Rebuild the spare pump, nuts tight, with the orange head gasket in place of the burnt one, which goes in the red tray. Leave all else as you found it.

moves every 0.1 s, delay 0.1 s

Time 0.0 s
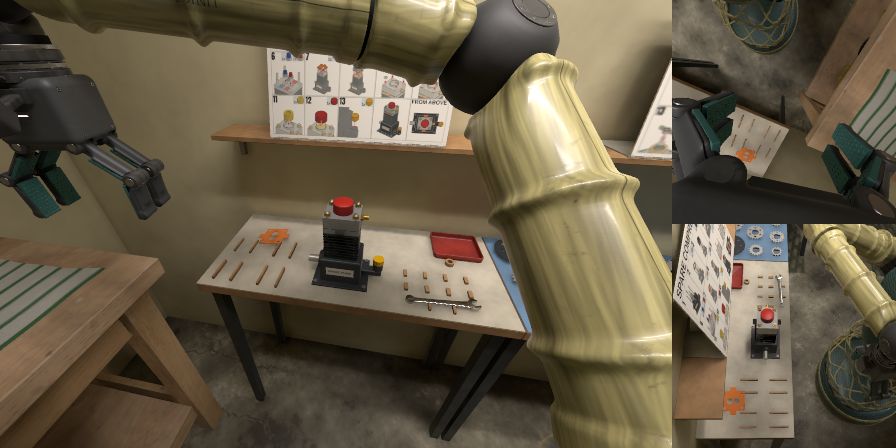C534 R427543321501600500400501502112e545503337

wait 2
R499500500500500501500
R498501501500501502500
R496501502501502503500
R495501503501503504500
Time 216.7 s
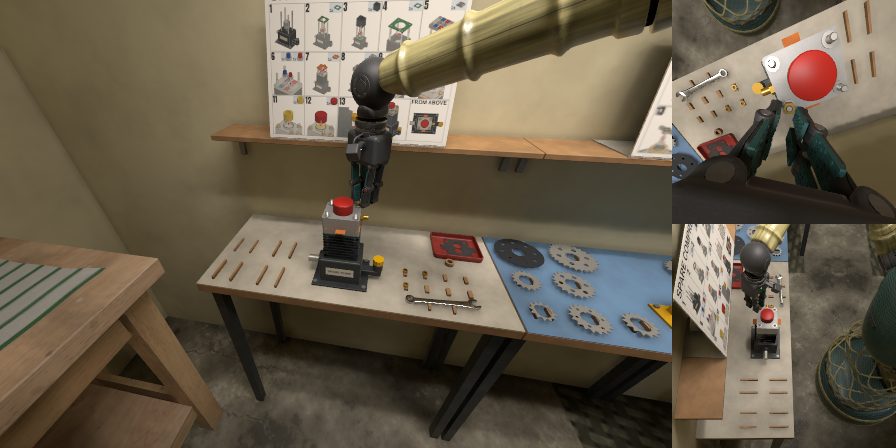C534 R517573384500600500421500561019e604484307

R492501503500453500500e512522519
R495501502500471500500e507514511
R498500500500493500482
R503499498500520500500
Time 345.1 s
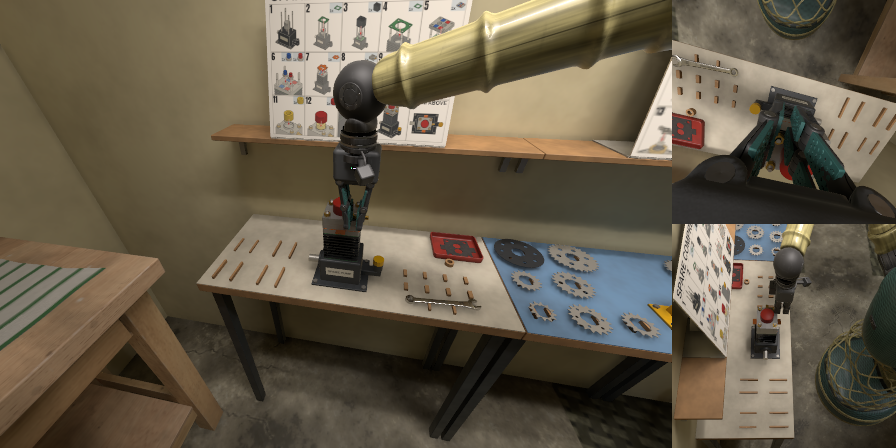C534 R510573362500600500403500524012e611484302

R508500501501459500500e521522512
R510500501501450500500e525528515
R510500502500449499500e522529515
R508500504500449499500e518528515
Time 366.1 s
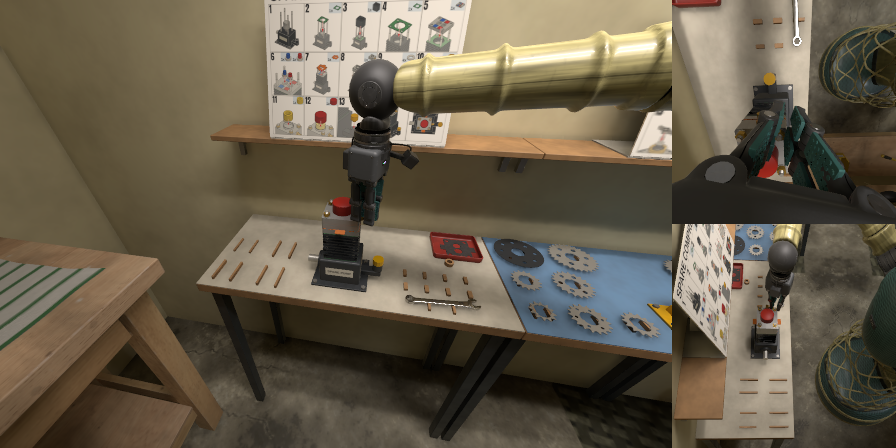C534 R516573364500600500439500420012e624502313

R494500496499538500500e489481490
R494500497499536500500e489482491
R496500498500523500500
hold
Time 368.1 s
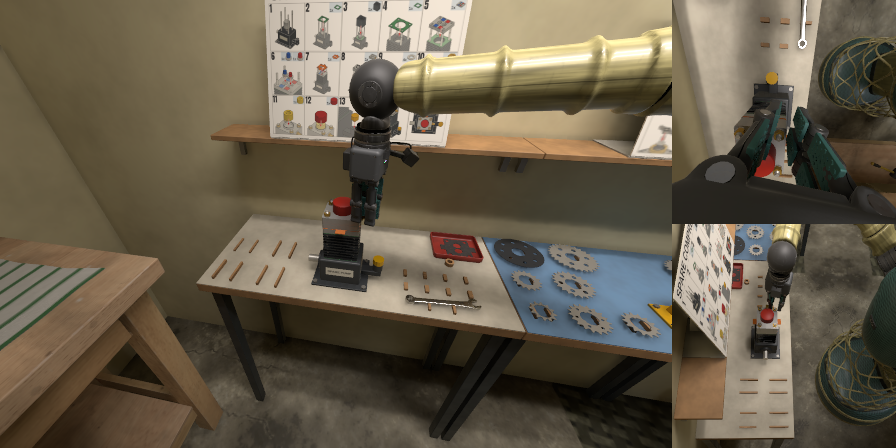C534 R516573365500600500466500406019e626508316

hold
hold
hold
R499500499500503500500
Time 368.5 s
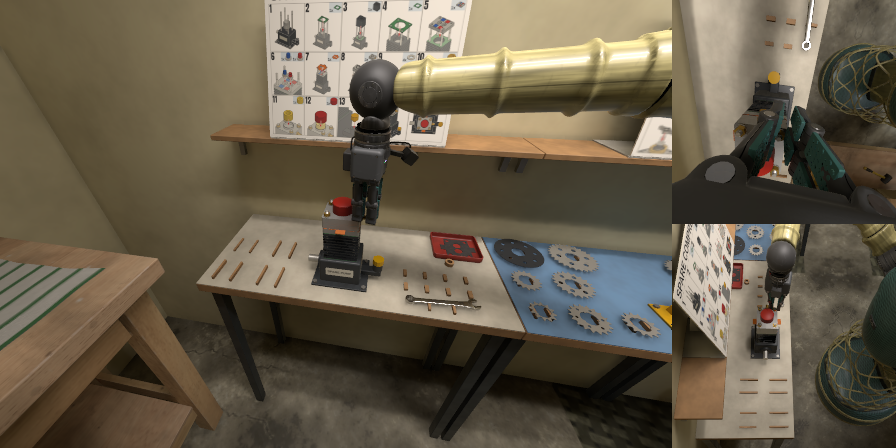C534 R516573365500600500467500406012e626508316

R498500497500516500500
R497500495500529500500e495487492
R496500494499535500500e494485491
R495500495499534501500e493484491
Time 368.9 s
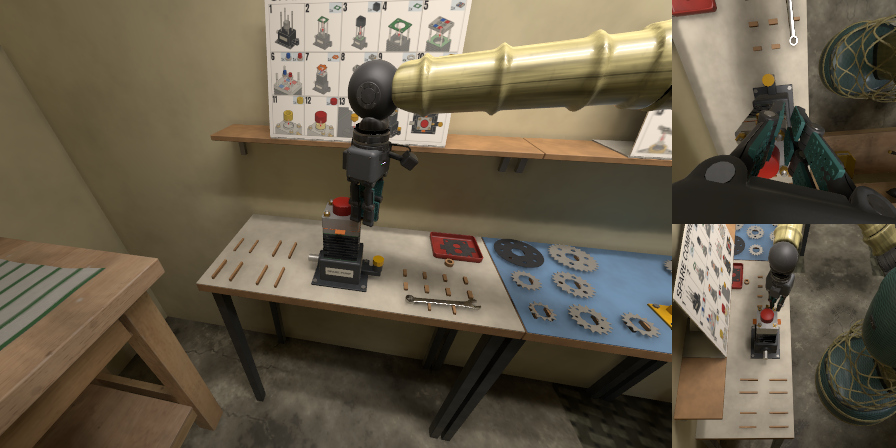C534 R515573364500600500435500424012e624503313

R497500497500522500500e495489494
R498500499500508500500
hold
hold
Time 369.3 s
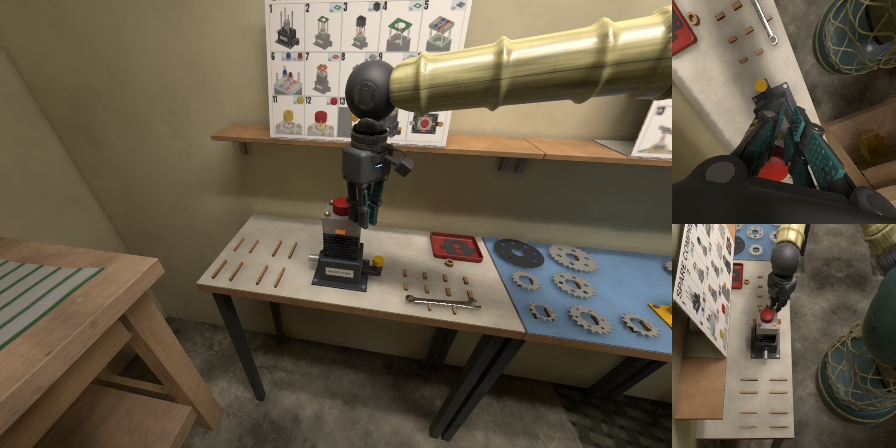C534 R515573363500600501422501438012e622500311

R496500498499521501500
R493500497499541501500e487479489
R491500497500548500500e483475487
R491500499500546500500e482476487
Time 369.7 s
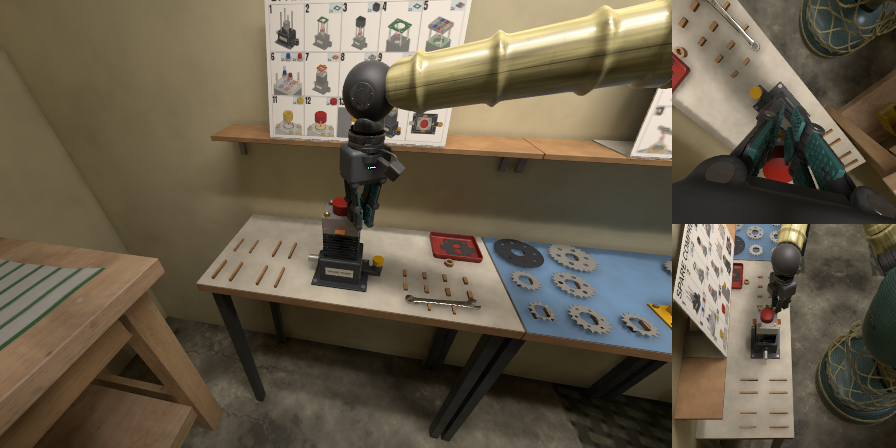C534 R513573362500600500402500480014e618493308

R494500501500529500500
R498500502500510500500
R500500503500502501500
hold
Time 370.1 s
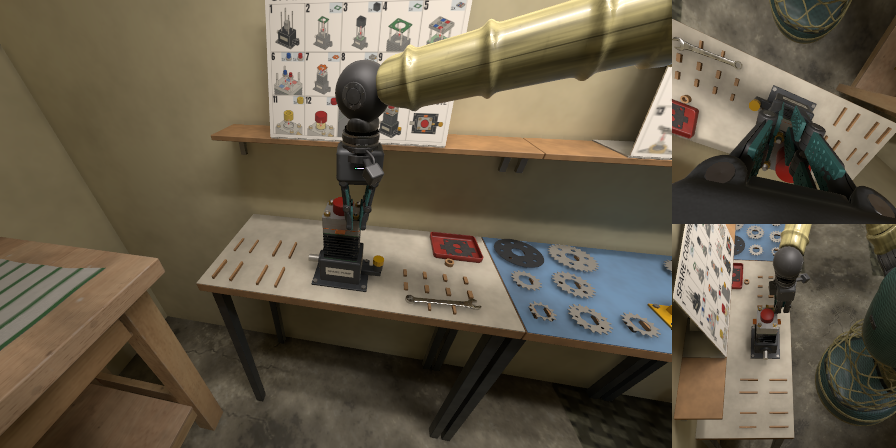C534 R511573361500600499400500506014e615489306

hold
R500500502
R500500501501500500510
R500500501501500500505
hold
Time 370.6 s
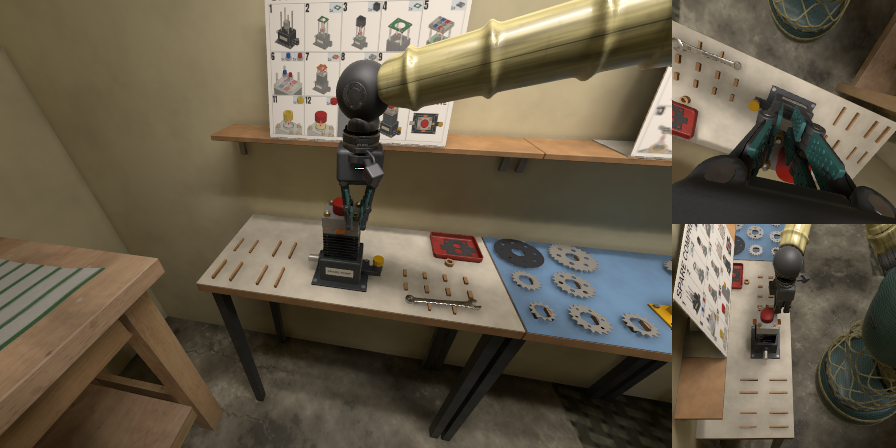C534 R511573361500600500400500507022e615489305

hold
R500499500500497500500
R502500501500485500500
R505500502501473500500e513516509
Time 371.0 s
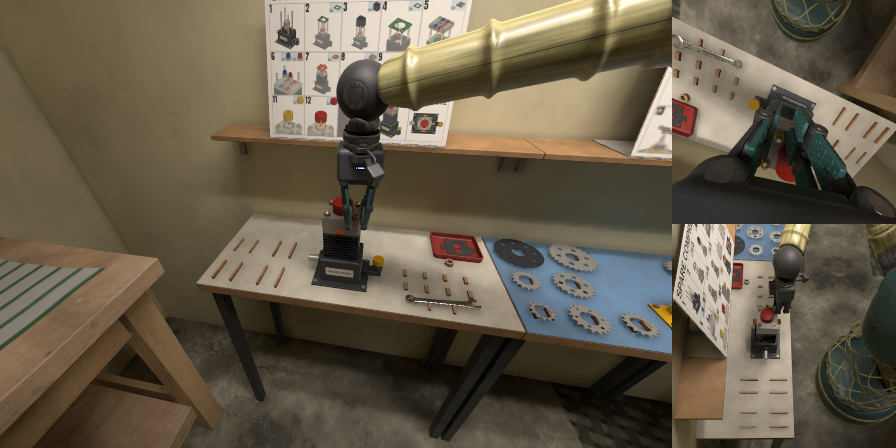C534 R512573362500600500400500497019e616490306

R506500502501467500500e515520511
R506500502500467500500e513518509
R503500501500480499500e507511506
R500500500500493500481
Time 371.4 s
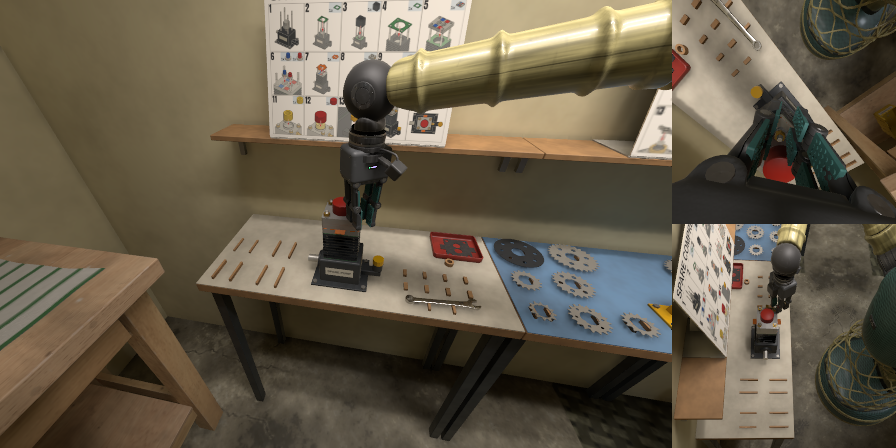C534 R514573363500600500410500456019e621497310

hold
R500500500
hold
R499500500500504500500
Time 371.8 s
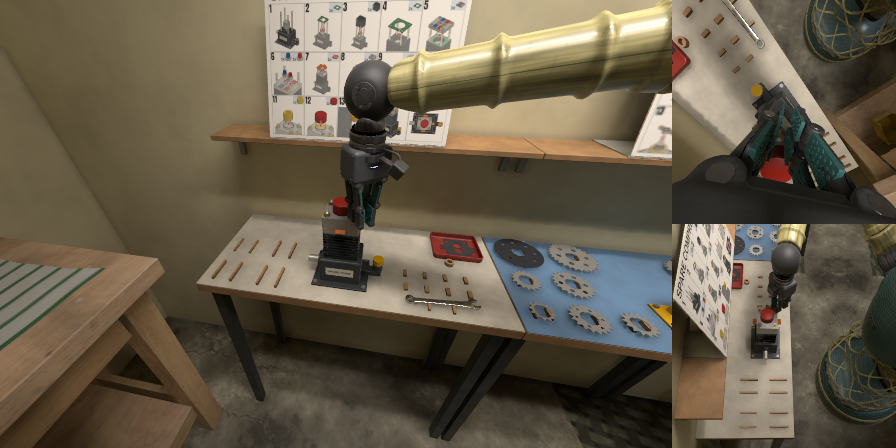C534 R514573363500600500411500455012e621498310

R496500499500521500500
R493500498500537500500e485479489
R494500499500529500500e488485492
R497500501500512500500e496495497
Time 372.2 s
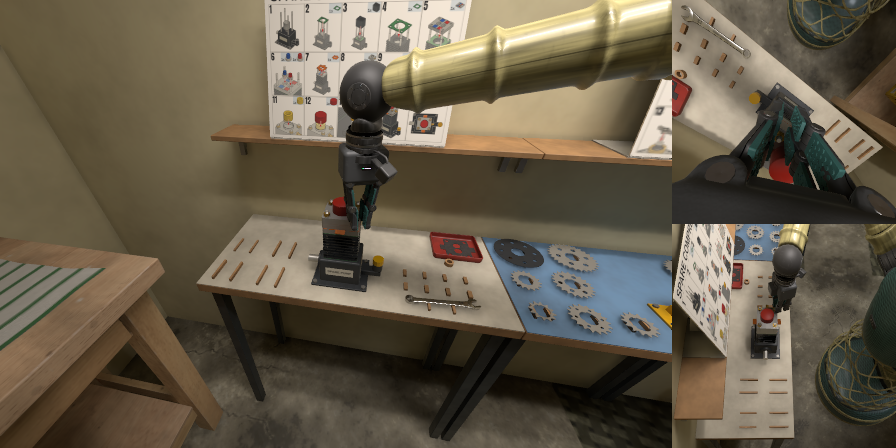C534 R512573362500600500401500490014e617491307

hold
hold
R500500501500501500510
R500500501500501500508
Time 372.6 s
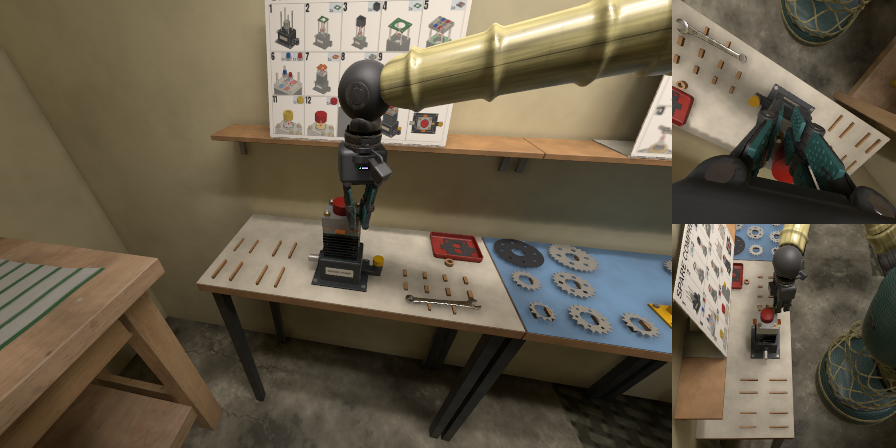C534 R512573362500600500400500492017e617491307

hold
R499499499501500500500
hold
hold
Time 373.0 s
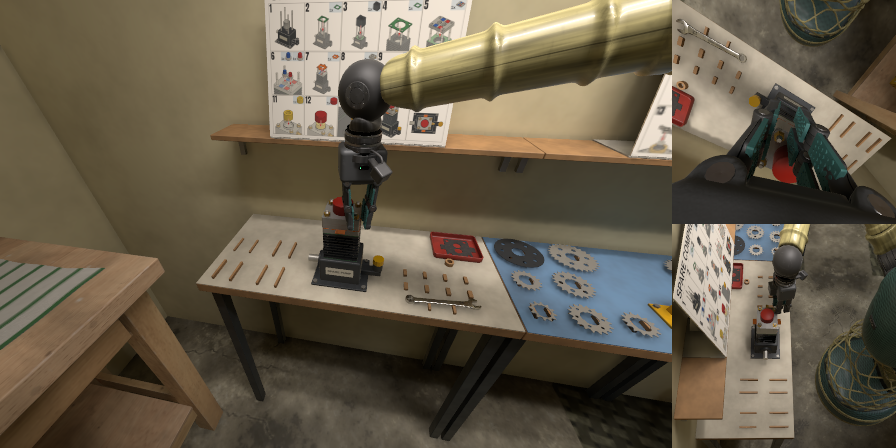C534 R512573362500600500400500492022e617491307

hold
R500491500500500500503
R502482499500502500500
R515482495500512500500
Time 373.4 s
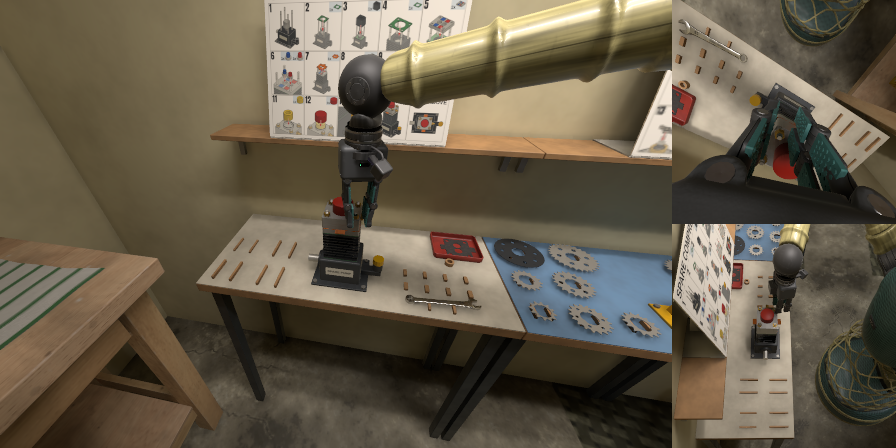C534 R512569362500600500400500494025e617490305

R529491490500524500506e519494474
R536508489500533500500e522496473
R536525490499537499500e517496477
R532535492499538499500e513497481
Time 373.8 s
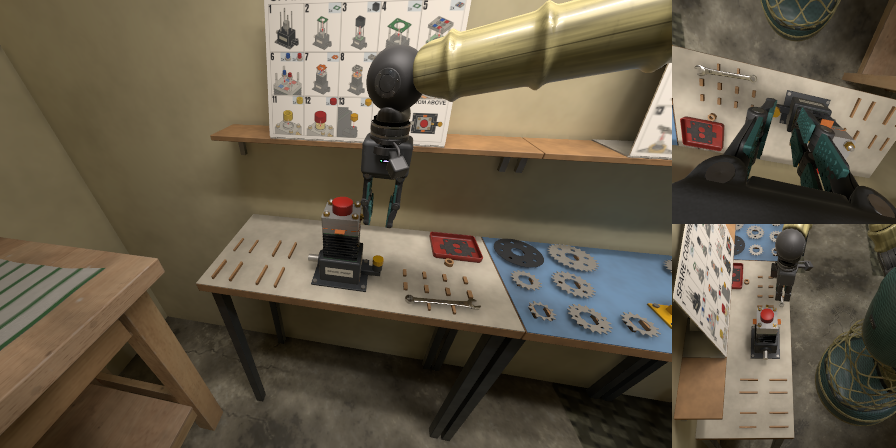C534 R526572357500600500407500538031e625488294

R531537492499538499507e510497483
R531538492499538500500e508497485
R529538492499537500500e506497488
R528539493499537499500e504497490
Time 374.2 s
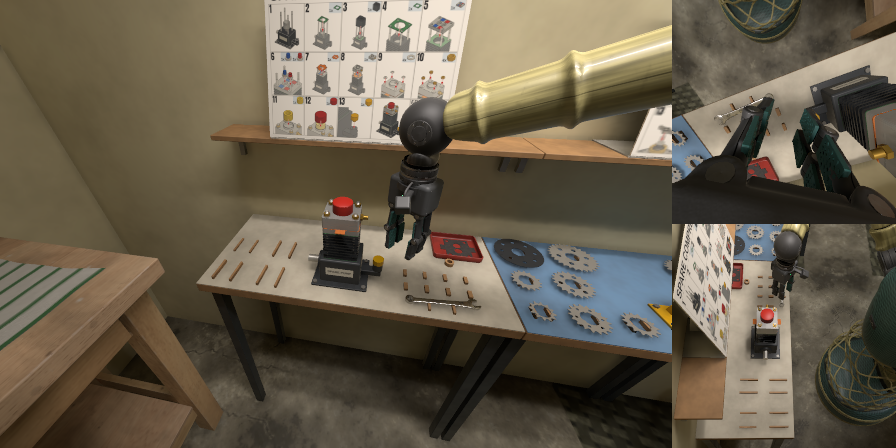C534 R540589354500600498443502582038e629487287

R528539493499536499504e502497491
R527538493499535500500e500497493
R526537493499534500500e499496495
R521534495500528499500e497497500
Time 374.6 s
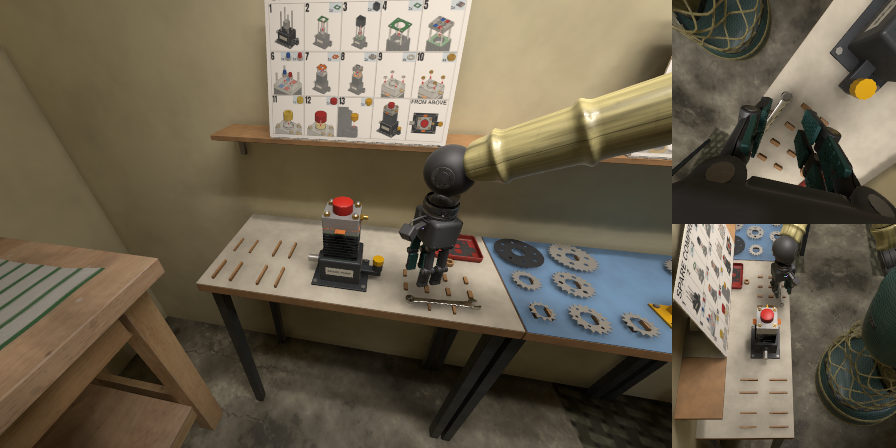C534 R552606351499600497493503600042e630486285

R515531496500519499500
R507525498500510500500
R502518499
R500509500
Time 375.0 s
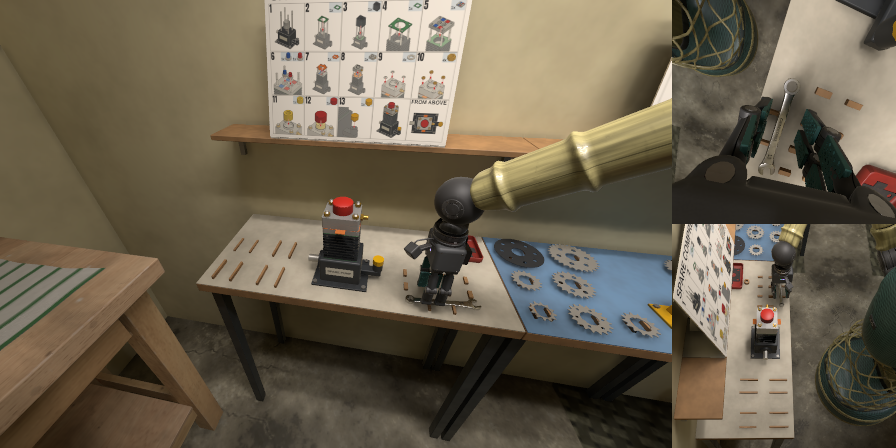C534 R556617349499600497512503599042e628486287

R499503500
hold
hold
hold
R501504499500500499480e500502503
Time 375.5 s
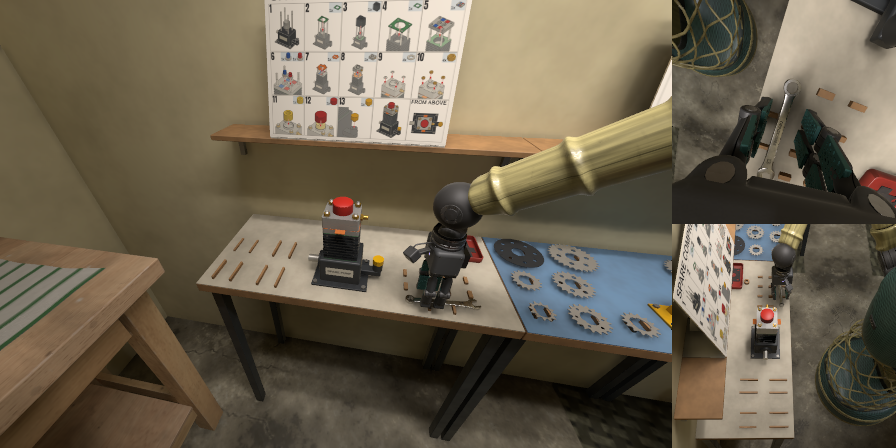C534 R556618349499600497512503599042e627486288

R501508499
R500510499
R500508500
R500504500
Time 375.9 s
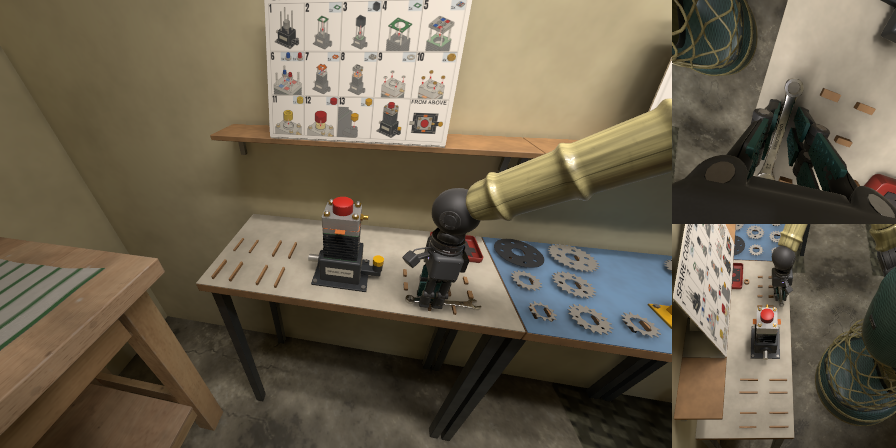C534 R557622349500600497512503599022e626487291

hold
hold
R499500499500500500478
hold
hold
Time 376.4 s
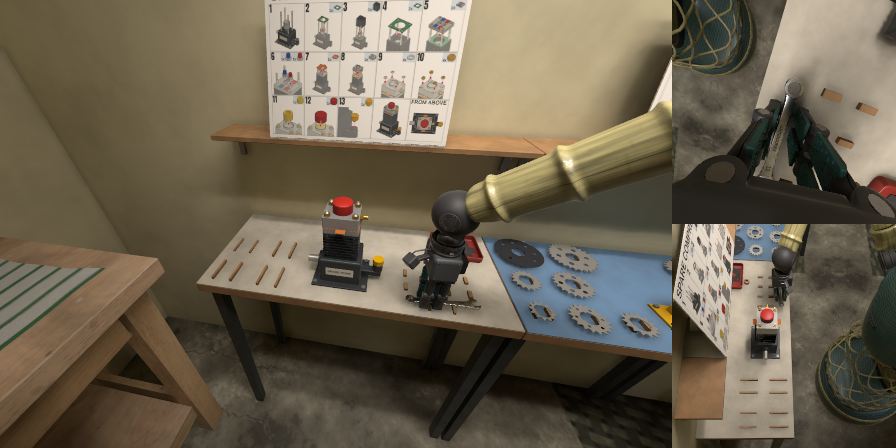C534 R556622349500600497512503599013e626487291

hold
hold
hold
R500492500
R500483500500498500500e506498490
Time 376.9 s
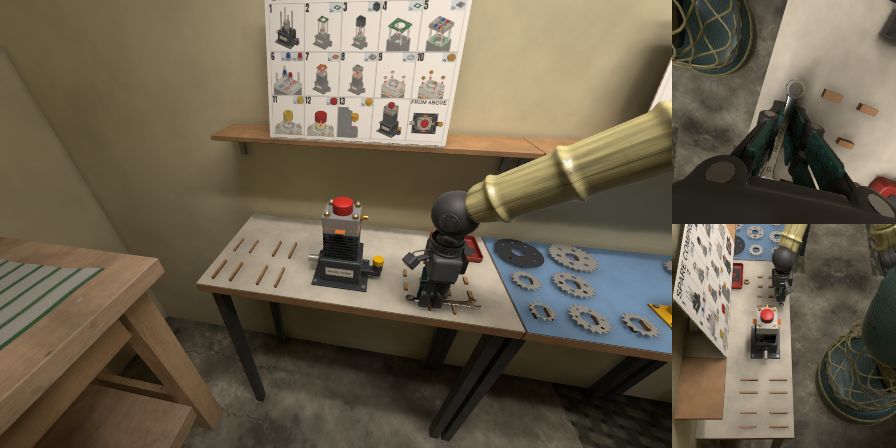C534 R557621349500600497512503599012e626486290

R498471501500491500500e511500485
R497463502500482499500e514503484
R495463504500468499500e518509489
R493468505500457500500e519514497
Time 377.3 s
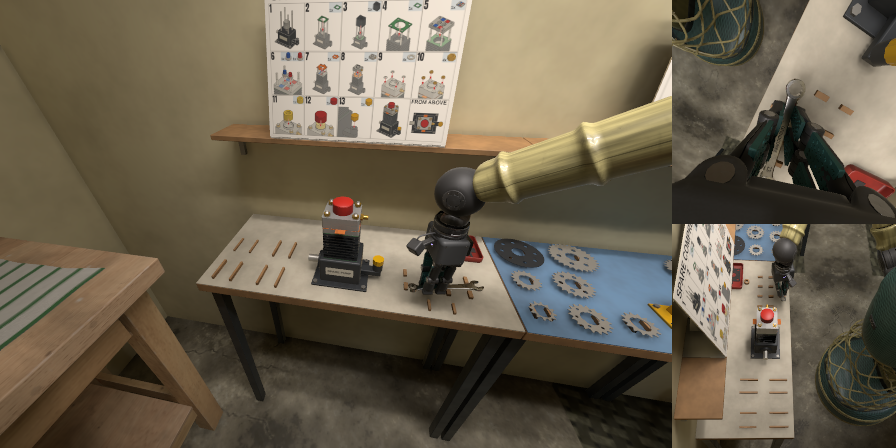C534 R555607350501600497484503599012e633488284

R493472506500452500500e518517501
R493473506500451500500e516517503
R492472505500451500500e514516504
R492472505501452500500e512515504
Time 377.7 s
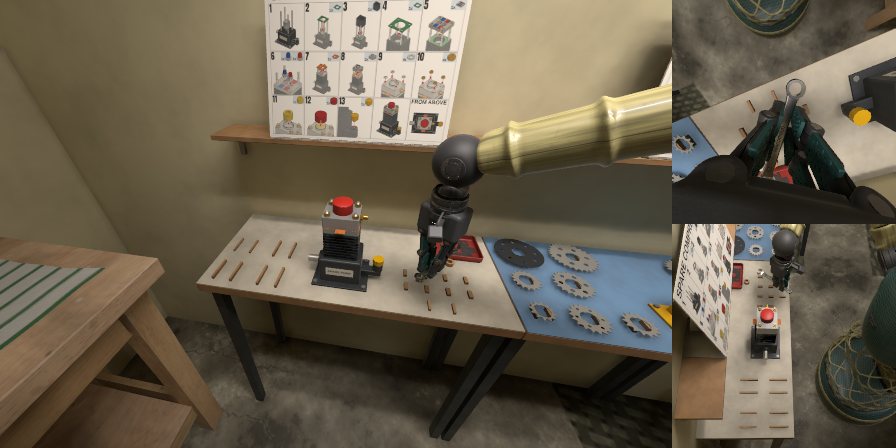C534 R552595352502600498422503562012e640495284

R493472506501452500500e511514505
R493473505500452500500e509513506
R492473506500452500500e507512507
R491473505500451500500e505512508
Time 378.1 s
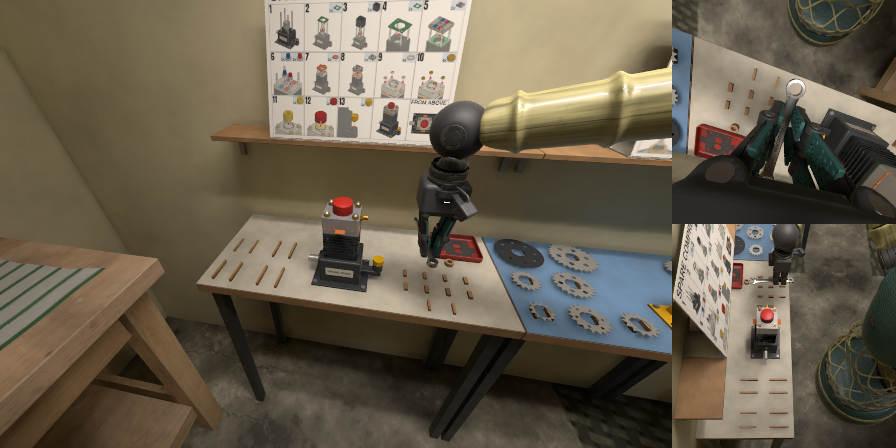C534 R549583355502600500400502494012e644500286

R491472505500451500500e503510509
R491473505499452500500e501509511
R489474505499452500500e499508512
R488478504500453500500e497507513
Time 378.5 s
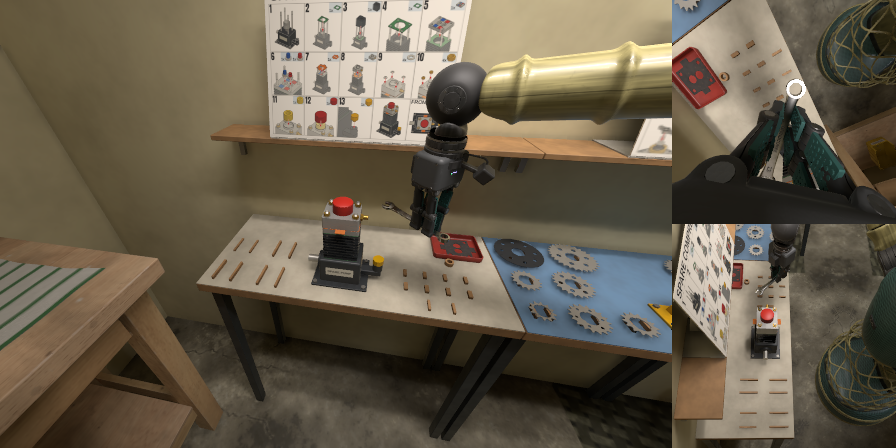C534 R545571357501600500430501429012e645504291

R489491503500462501500e498507512
R491505502500473501500e499508512
R495514501500486500500e500508509
R499515500
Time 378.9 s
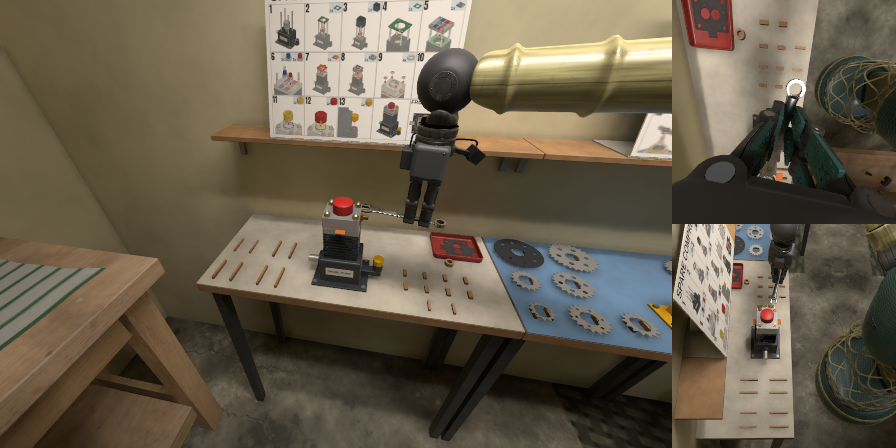C534 R541571358501600500466500406012e644508296

R500510499
hold
hold
R499499500
hold
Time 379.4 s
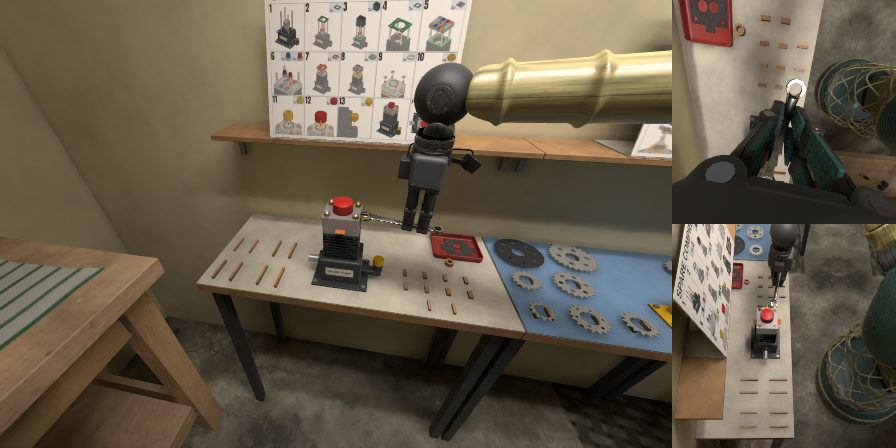C534 R541574358501600500466500406012e644508296

R498499500
R496498500
R493498500500499500500
R492499500
R494500500
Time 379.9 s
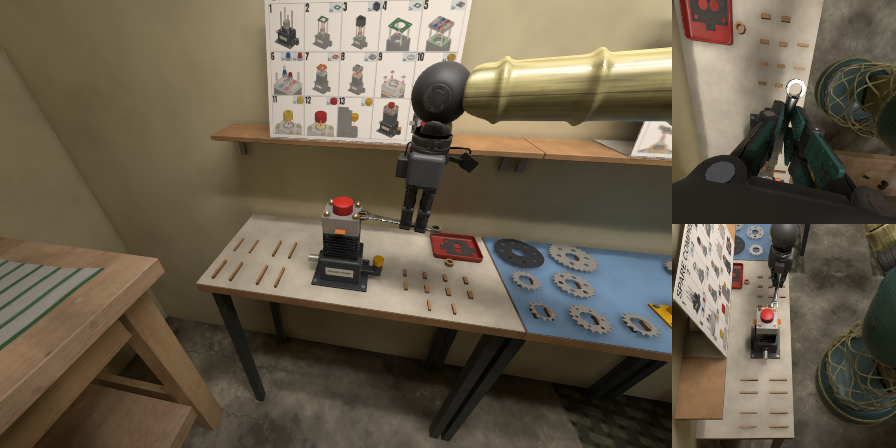C534 R540573358501600500466500406012e642507297

hold
hold
hold
R496500500
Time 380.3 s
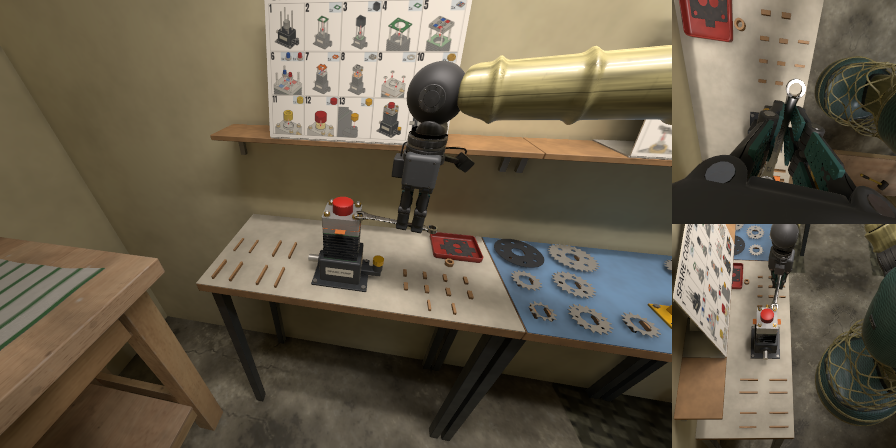C534 R539573359501600500466500406012e642507298

R493500500
R494499500
R496499498499502500500
R493499487499515500500e497493496
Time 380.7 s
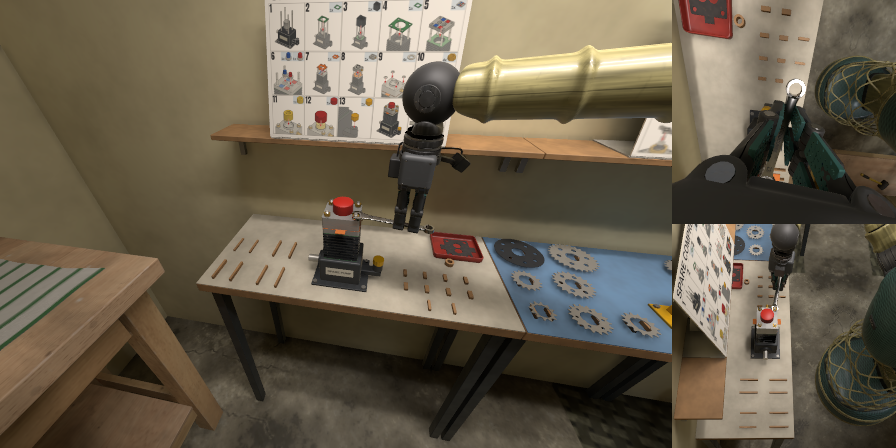C534 R537573359501600500466500406012e640506299

R486500475500529500500e494484490
R480499472500534500500e488478489
R477499474499534501500e484476490
R474499478499533502500e480475492
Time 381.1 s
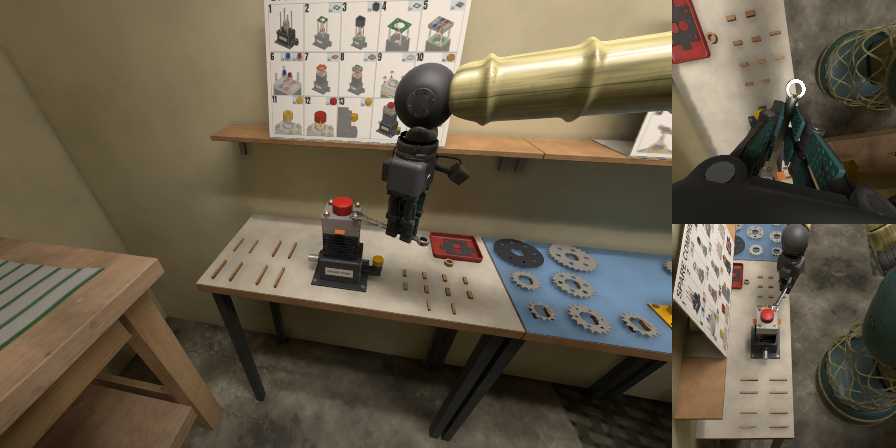C534 R531573349502600500430501428012e635496294

R472499482499532502500e476475494
R470499486499532502500e473475495
R469500489499531502500e471475496
R469500493499530502500e468475497
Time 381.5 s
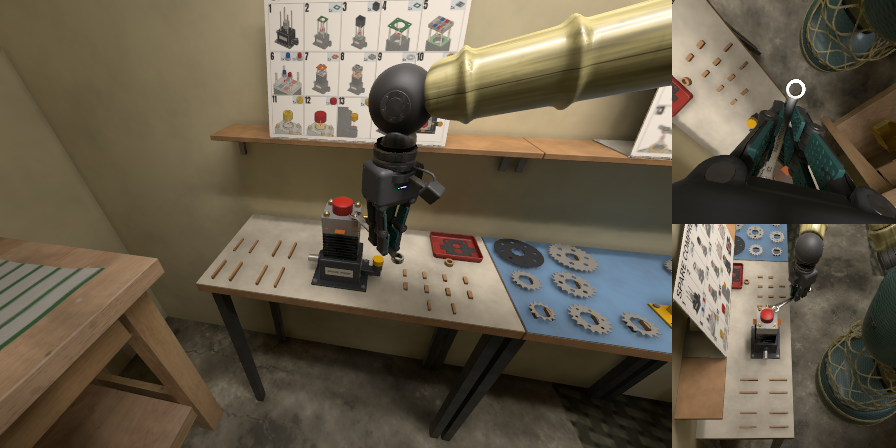C534 R520573342502600500405501470012e622484292

R469500496500529502500e467477497
R470500500500528502500e466479498
R470500503500527502500e465481498
R471500506500527502500e466483498
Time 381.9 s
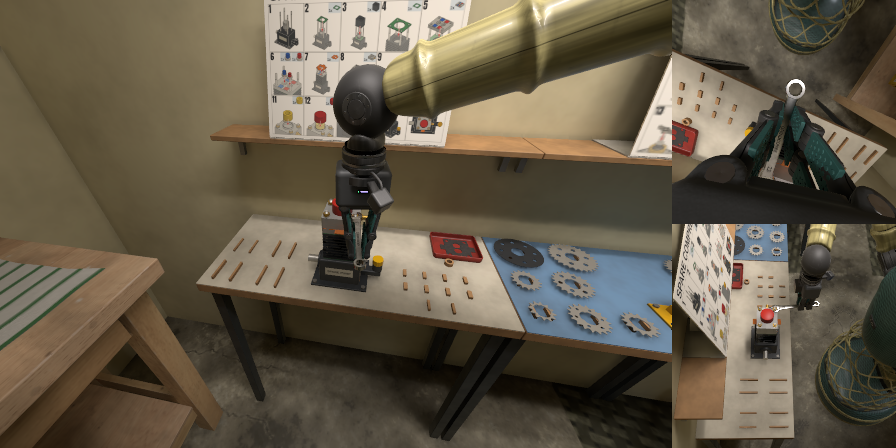C534 R509573341501600499401501513012e607475290

R472500508500526502500e466484498
R474500510500525502500e467486498
R475500512501525502500e468488499
R476500514501524502500e469490499
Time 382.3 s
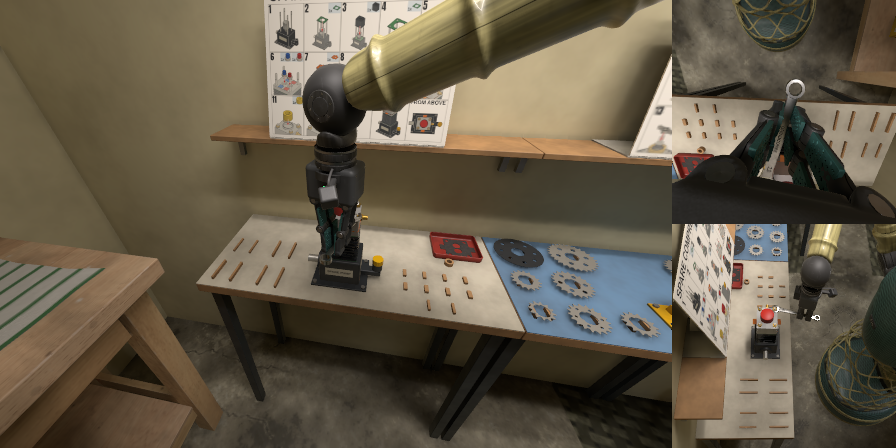C534 R499573344501600498413502550012e592468289

R478500516501523502500e470490499
R480500517501522502500e472492499
R482500518501521502500e473493499
R484500519501521502500e475495499
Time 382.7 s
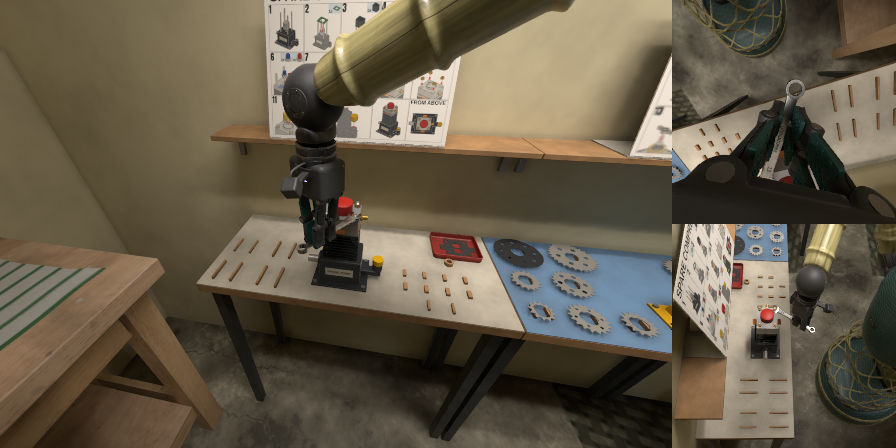C534 R492573350501600498434502575012e580464289

R486500518502519501500e478496499
R490500513502512501500
R493500508502505502500
hold
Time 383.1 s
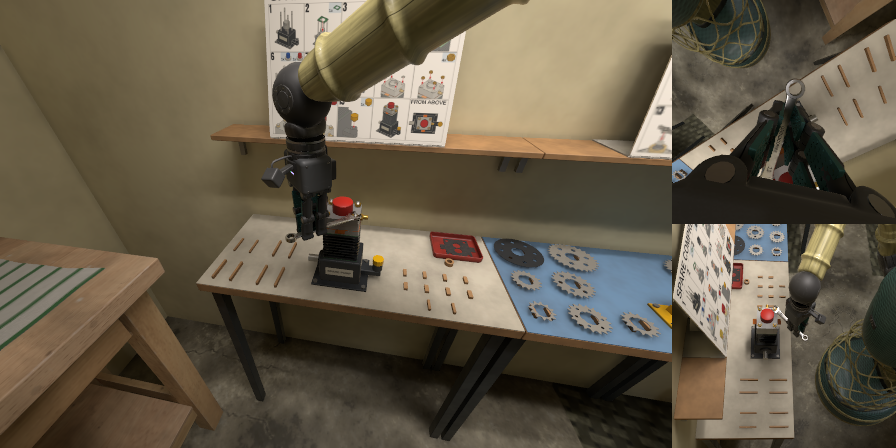C534 R489573354501600498451502587012e574463289

hold
R494500508502505501500
R493500511501508501500
R493500510
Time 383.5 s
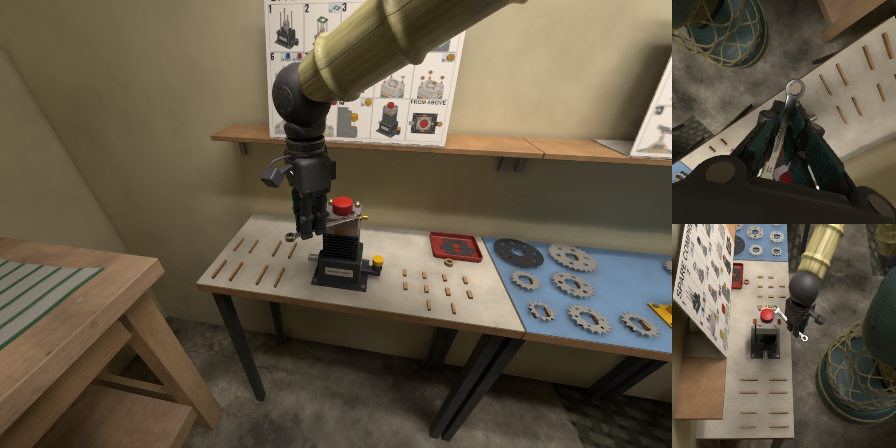C534 R488573355501600498454502589012e573463289

R495500507502503501500
hold
hold
R494500509501505501500
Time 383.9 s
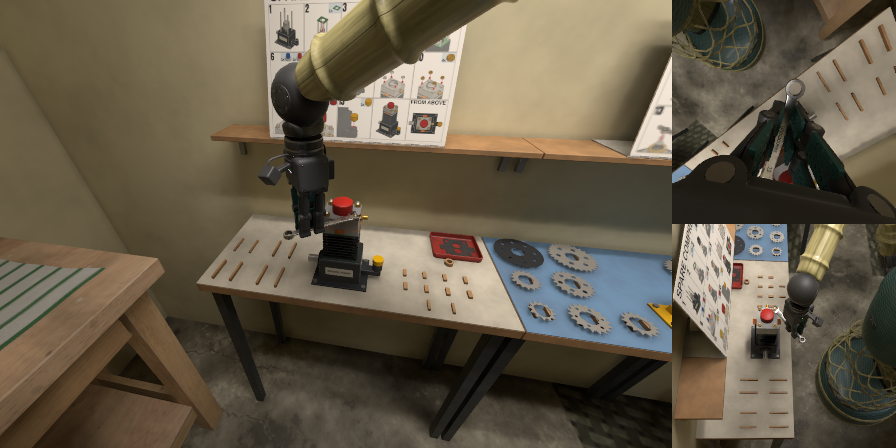C534 R488573356501600498457502590012e572463289

R493500511501508501500
R494500510
R495500507502503502500
hold
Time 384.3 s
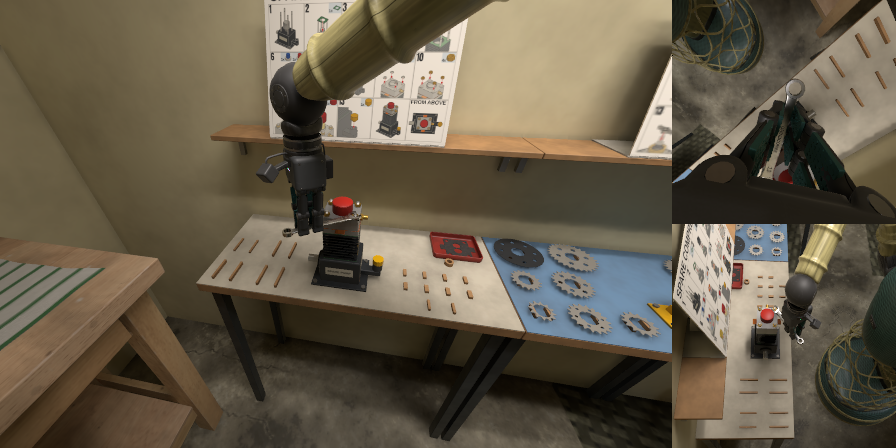C534 R487573357501600498462502592012e570463289

hold
R495500509501505501500
R494499511501508501500
R495499510
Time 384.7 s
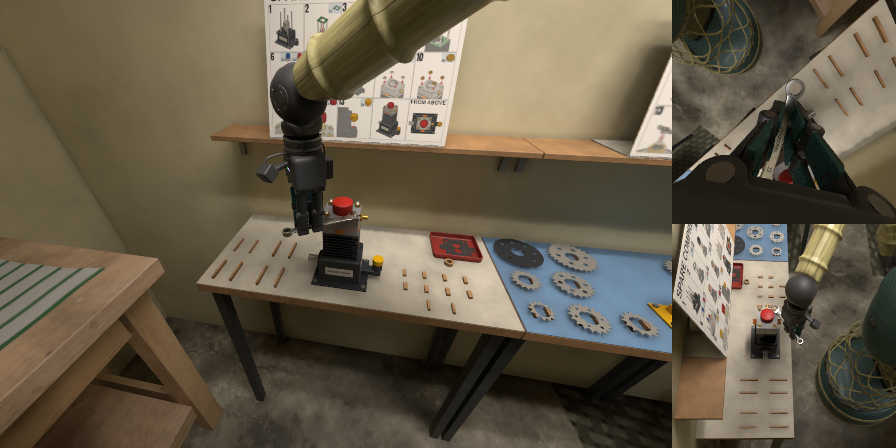C534 R487573358501600498465502594013e568462289

hold
hold
R495500509502505501500e496500501
R495500512502508501500
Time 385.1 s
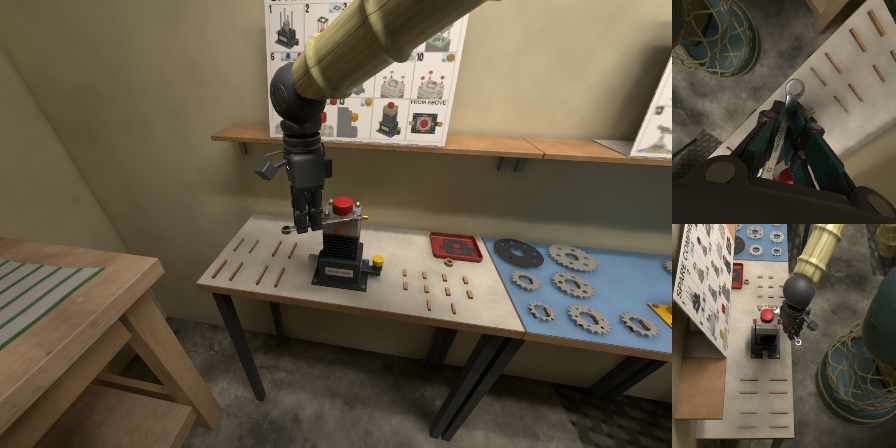C534 R487573359500600498468502595012e568462289

R495500511502507501500
hold
hold
R496500510502505501500
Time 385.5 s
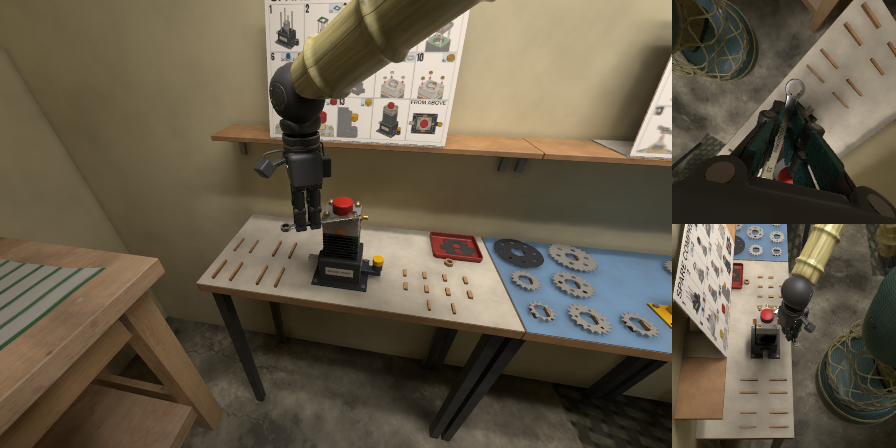C534 R486573360500600498473502596013e566462289

R495500512502508501500
R496500511502507501500
hold
hold
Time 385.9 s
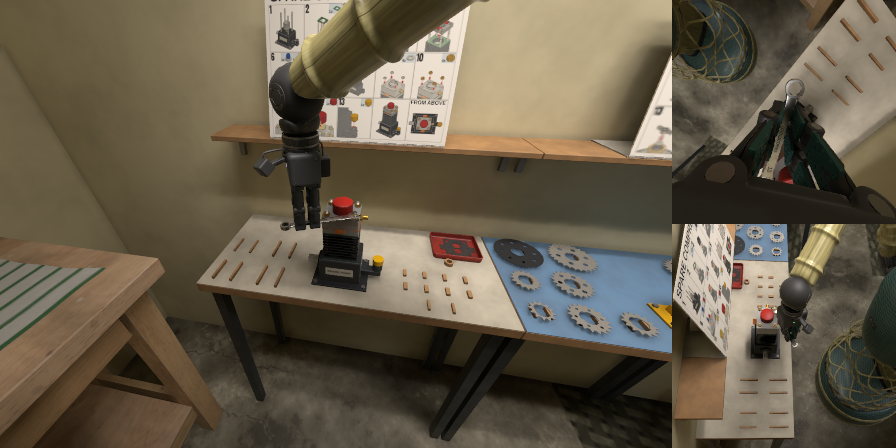C534 R486573361501600498478502597013e565462289

R498499504502500502500
R499499499502495502500
R500500495501492501500
R500500491501490501500e511501500
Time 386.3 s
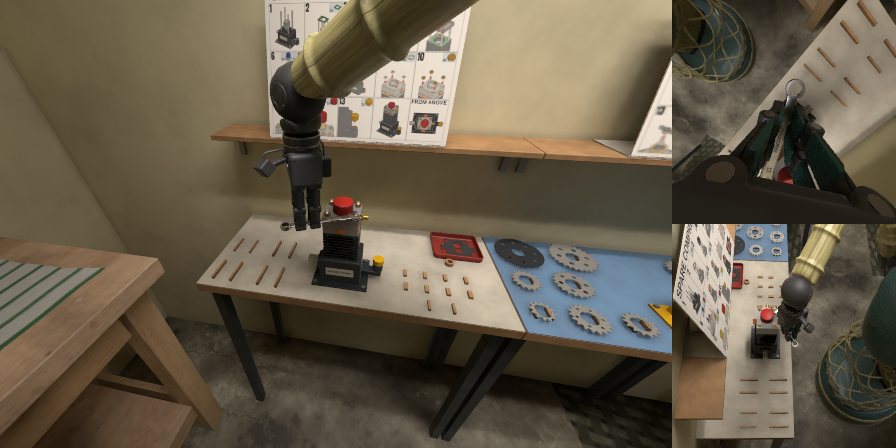C534 R486573359500600499472501596012e567462288

R496500491e506501500
R492498492500497500500e498499499
R490492493e495498497
R490484496e497497495
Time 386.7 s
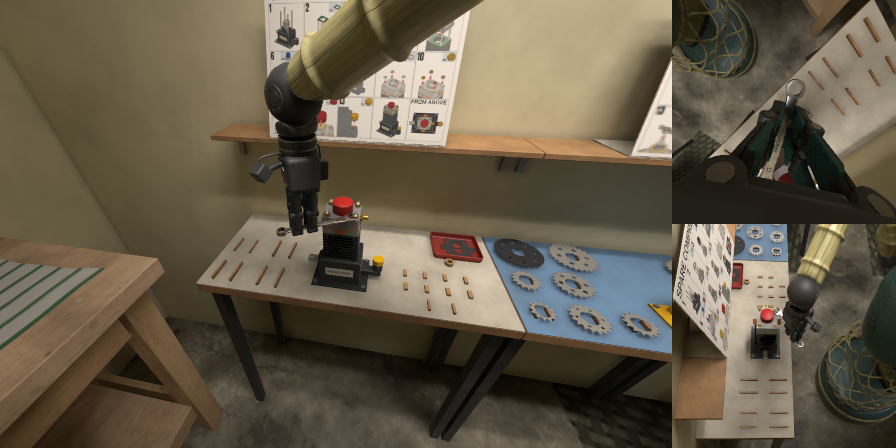C534 R484572356499600500467500594012e568461287

R488475504500501500500e495498496
R484470513500503500500e488499501
R476475524500505500500e478503509
R471485532500507500500e469507518
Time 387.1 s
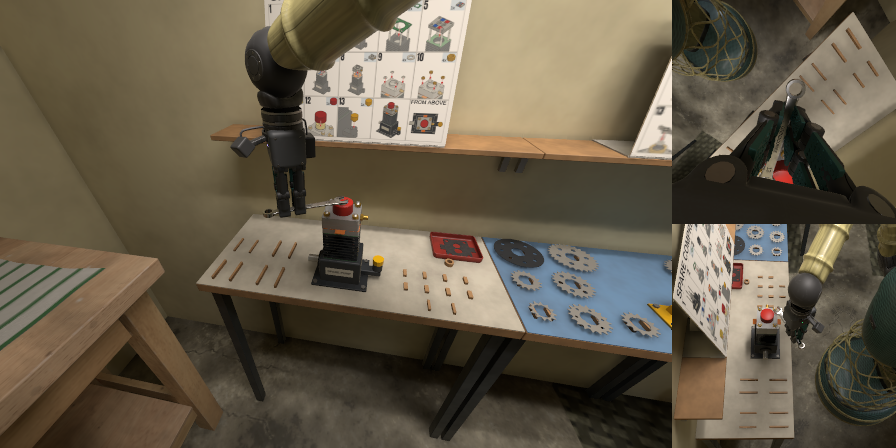C534 R476561361499600500471500596012e562461287

R475502535500507500500e469511523
R482516532500506500500e474512524
R490524521e483511519
R495525510501502501500e490507512
